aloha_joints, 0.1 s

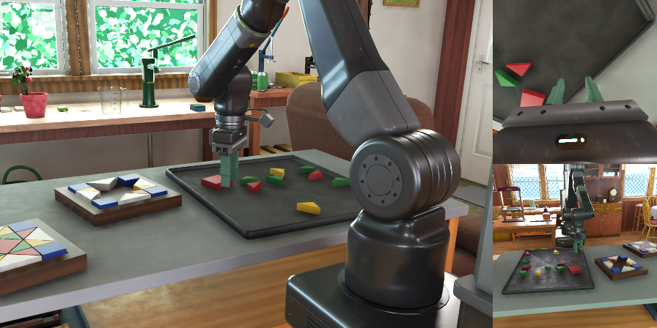R joints -11 42 89 0 49 -34, 554 29 934, 0 0 -100, -70 72 0, 41. Torso joints 496. Base. Camera -445 548 1278, 84 -47 -26, -48 -87 2
[-0.188, 0.729, 1.552, 0.006, 0.860, -0.589, 0.37, 0.496, 0.000, 0.000, 0.000]

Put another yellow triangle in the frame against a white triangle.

[-0.106, 0.676, 1.656, 0.007, 0.808, -0.619, 0.37, 0.496, 0.000, 0.000, 0.000]
